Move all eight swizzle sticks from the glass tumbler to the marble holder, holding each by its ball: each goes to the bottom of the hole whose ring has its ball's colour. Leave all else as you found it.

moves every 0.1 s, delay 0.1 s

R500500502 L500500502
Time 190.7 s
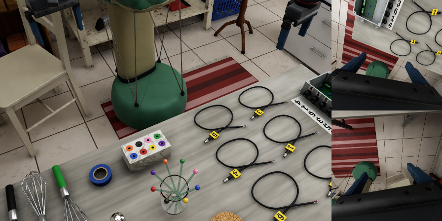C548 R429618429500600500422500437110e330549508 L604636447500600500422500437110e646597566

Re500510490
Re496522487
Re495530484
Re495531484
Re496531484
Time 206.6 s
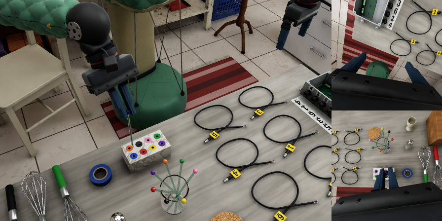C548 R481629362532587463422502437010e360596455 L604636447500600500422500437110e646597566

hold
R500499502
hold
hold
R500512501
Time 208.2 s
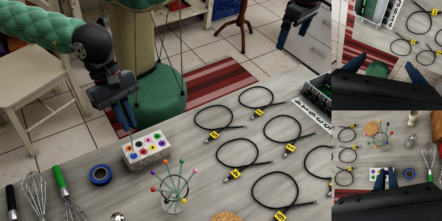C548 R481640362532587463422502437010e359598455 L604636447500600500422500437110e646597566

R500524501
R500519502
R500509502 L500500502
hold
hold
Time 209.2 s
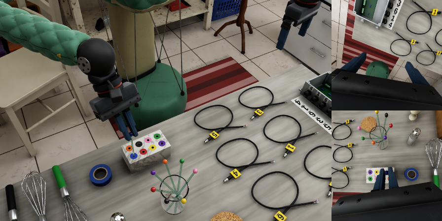C548 R481649362532587463422502438010e359600455 L604636448500600500422500437110e646597566

hold
hold
R500499502
hold
hold
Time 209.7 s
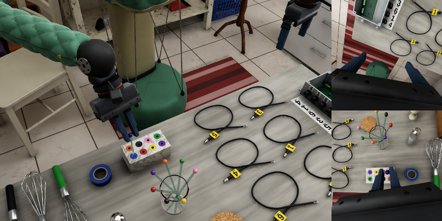C548 R481650362532587463422502438016e359600455 L604636447500600500422500437110e646597567

hold
hold
R500488501499500500500
R502477500497500500500
R512474497492500498500
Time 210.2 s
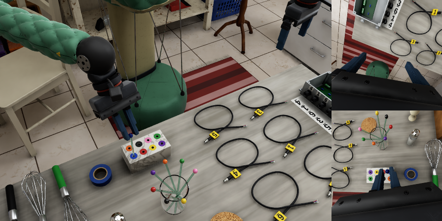C548 R482645362532586461422501438016e359599455 L604636447500600500422500437110e646597567

R524482494488501496508
R533498490485501496500
R536512487485501496500e524498485
R530517488487501496500
R520513491490501496500
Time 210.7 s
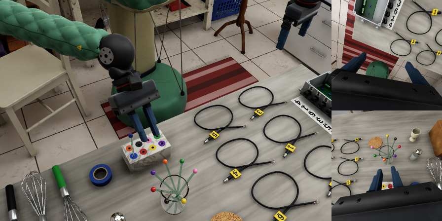C548 R497645355536573442421491440024e366599450 L604636447500600500422500437110e646597566

R510507496
R503502500498500499500
hold
hold
R500500501 L500501501
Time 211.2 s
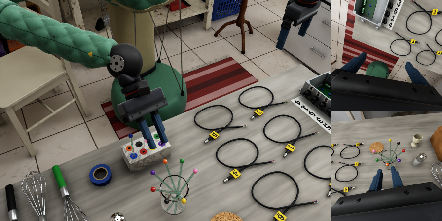C548 R499647354538569438420490441024e368600450 L604635448500600500422500437110e646597567

hold
R499500500
R499500500
hold
hold
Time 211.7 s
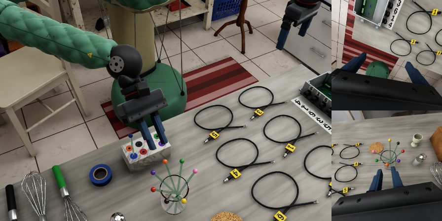C548 R499647353538569438420490441024e368600450 L604636447500600500422500437110e646597566

R506511491500499499500
R511521482501499499500
R511522483 L501501501
R508514489500500499476
R504507495
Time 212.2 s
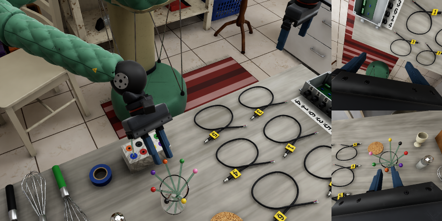C548 R503655346539569439421492440024e374601446 L604636447500600500422500437110e646597566

R501501499
R500499501 L499499502
Le495498492
L500501501
hold
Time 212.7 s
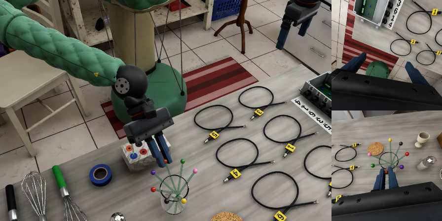C548 R503656345539569439421492440010e374601446 L604635447500600500422500437110e646596567

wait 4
R500499502
hold
R500499502
hold
hold
R500487502505500504500
R500474502511500508500e521483491
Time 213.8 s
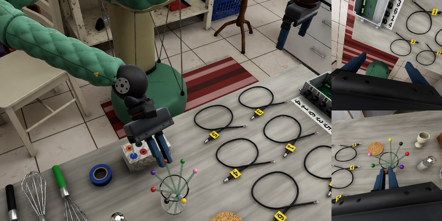C548 R503654345538571441421492440010e375600445 L604636447500600500422500437110e646597567

R501460503515500509500e527477489
R500452503515500509500e529477489 L501500502
R499446503513500508500e529477490
R499447503510500507500e527478492
R500450502508500505500e527480492
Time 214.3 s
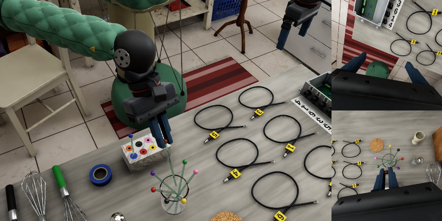C548 R503630346527588460422496438010e384589442 L604636447500600500422500437110e646597567

R500459502505500504500e523482494
R500478502e517491495
hold
L499500501
hold
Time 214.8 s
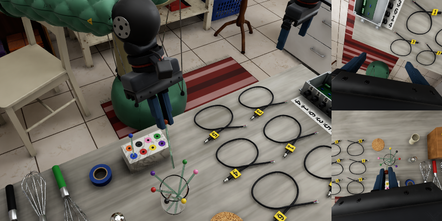C548 R503619346524590465422496438010e388584441 L604636447500600500422500437110e646597567

R499498502501500500500
R493490507502500502500
R485481513504500504500
R475475521507501505500
R467476526509501507500 L500500502
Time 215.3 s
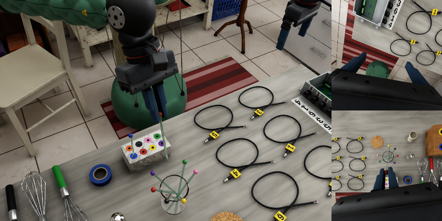C548 R497612351520593470422497438010e385583443 L604636447500600500422500437110e646597567

R461484530509500507500e488494506
R459496532509500507500e483498508
R460507531507500505500
R465518528505500504500
R477533518
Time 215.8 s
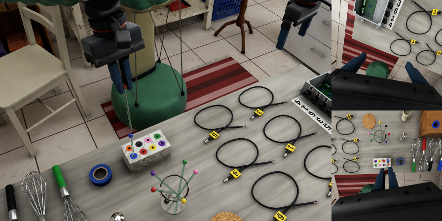C548 R477611366511598482422497438010e371585450 L604635448500600500422500437110e646597567

R491544508
R499542503e501508498 L501501501
R500533502
R500516502
hold
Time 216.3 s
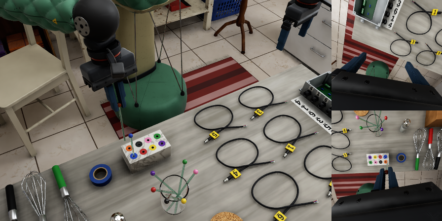C548 R475629368510598484422497438010e366590451 L604636447500600500422500437110e646597567

hold
L500500502
hold
hold
hold
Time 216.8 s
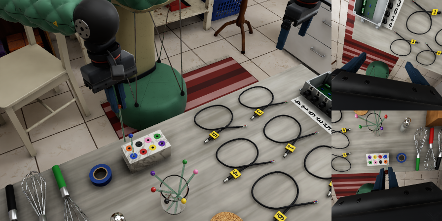C548 R475629368510598484422498438010e367590451 L604636447500600500422500437110e646597567

R501500501
hold
hold
hold
R503511504
R506522506
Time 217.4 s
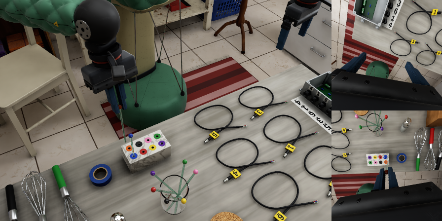C548 R476631368510598484422498438010e367591451 L604635448500600500422500437110e646597567

R505522505
R502516503
R501512502
R500510502
R500506502
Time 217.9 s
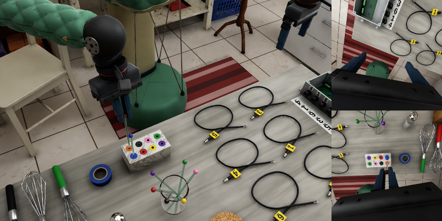C548 R477640369510598484422497438010e367593451 L604636447500600500422500437110e646597567

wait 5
R499499502
hold
hold
hold
R500511501
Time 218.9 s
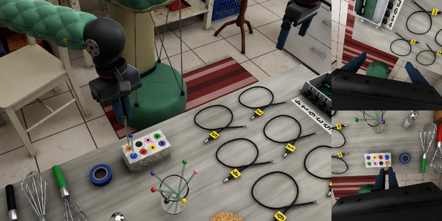C548 R477641369510598484422498438010e366594451 L604636447500600500422500437110e646597567

R500522501e507500496
R500525502
R500518502
R500510502
R500503501
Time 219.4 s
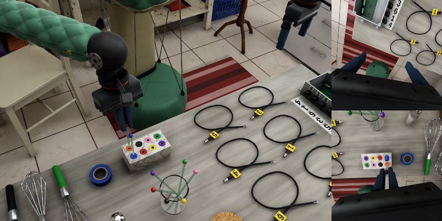C548 R477650369510598483422498438010e366595451 L604636447500600500422500437110e646597567

hold
hold
R500502501500500500510
R500502501500500500506
hold
hold
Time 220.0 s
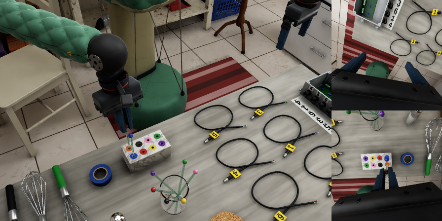C548 R477650369510598484422498438020e366595451 L604636447500600500422500437110e646597567

R500499502
hold
hold
hold
hold
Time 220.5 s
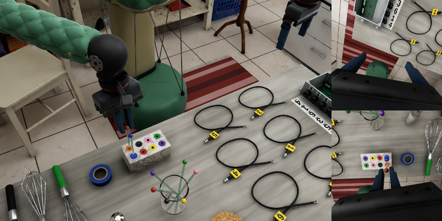C548 R477650370510598483422498438016e366595451 L604635448500600500422500437110e646597567

R500486501501501499500
R501473499502501497500
R505470488506502493500
R508476474509503489508
R512489461511504486500
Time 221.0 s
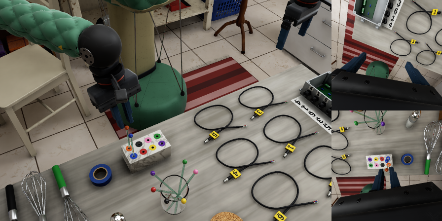C548 R479639364520598491420510440016e369593449 L604635448500600500422500437110e646597567

R513502456511505486500e537500481
R515508453511505486500e544501479
R515508453511504485500e549506478
R515507454510504485500e554509478
R514507457510504486500
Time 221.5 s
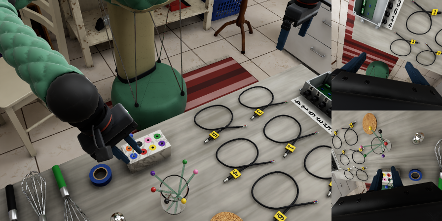C548 R485642338545589508423543452024e388595440 L604636447500600500422500437110e646597567

R514509465508504488500
R512511477506503491500
R507507490503502496500
hold
hold
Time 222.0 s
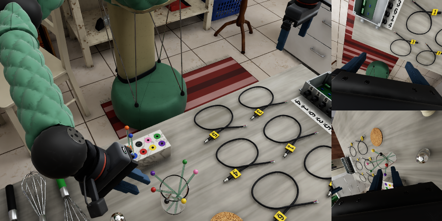C548 R490646326557581515428557460024e403600434 L604636447500600500422500437110e646597567

R499500502
R501503502
R510514504499500499500
R517524506
R517524506499500499500
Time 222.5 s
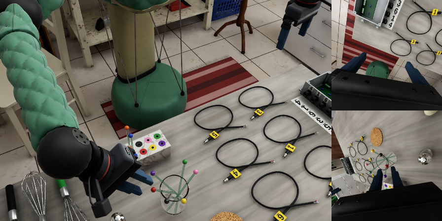C548 R494651328557581514429557460024e403603434 L604636448500600500422500437110e646597567

R513516505499501500476
R506507504
R503503503e517501496 Le496502494
hold
hold
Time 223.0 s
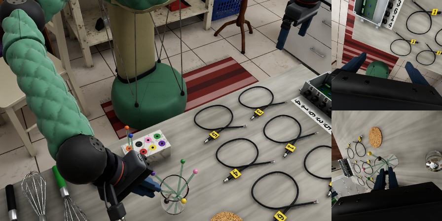C548 R497656328557581512428557460010e404604434 L604635448500600500422500437110e646597567

hold
hold
hold
R500488502496500505500
R500474502492500511500
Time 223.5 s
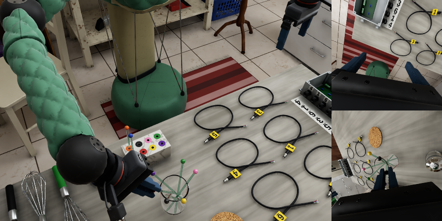C548 R497655328555582511427555459010e404602434 L604636447500600500422500437110e646597567

R499459502490500514500
R499451502490500515500e518467499
R499446502492500513500e521468499
R499444501493499511500e524470499
R498451500495500508500e523477499
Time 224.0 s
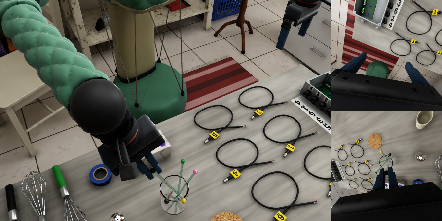C548 R497629328534594498417529452010e405586435 L604635448500600500422500437110e646596567

R499463501497500505500e523483498
R500478501
R500492502499500501500
R500499502
hold
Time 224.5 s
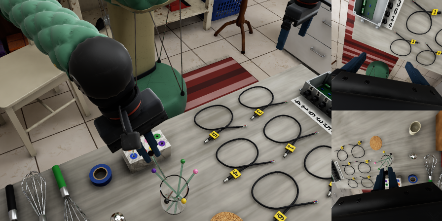C548 R496619328530595495416523451010e407580436 L604636447500600500422500437110e646597567

R499499504
R497495514498500502500
R494490525496500505500
R490487539494500507500
R487488548494500508500e471493510
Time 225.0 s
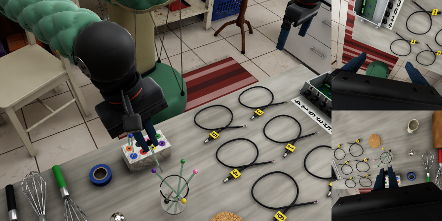C548 R494616337524597489414515450010e397579439 L604636447500600500422500437110e646597567

R486494551493500509500e471495511
R487499551494500508500e474498510
R488508549496500507500e476504509
R489515545497500505500e480507507
R493524530e489509503
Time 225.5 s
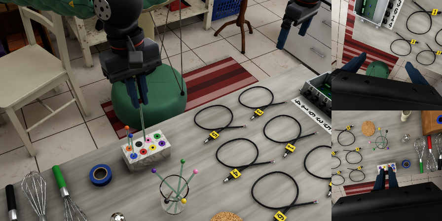C548 R488617363511597479413499450010e378579446 L604635448500600500422500437110e646597567

R497526515e499507499
R500517504
hold
R500500502
hold
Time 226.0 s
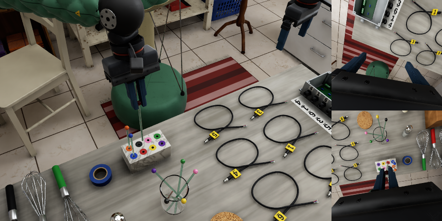C548 R488624366510597479413498450010e376582447 L604636447500600500422500437110e646597567

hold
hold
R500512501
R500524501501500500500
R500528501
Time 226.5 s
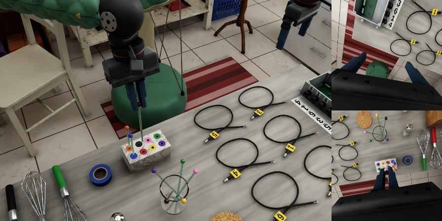C548 R487629366510597480413499450010e375583447 L604636448500600500422500437110e646597567

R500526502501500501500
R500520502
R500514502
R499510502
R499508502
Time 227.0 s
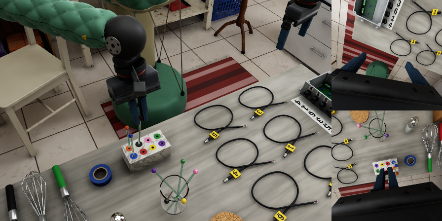C548 R487639366509598481413498450010e375587447 L604636447500600500422500437110e646597567

R500505501
hold
hold
hold
R500487502e507492498
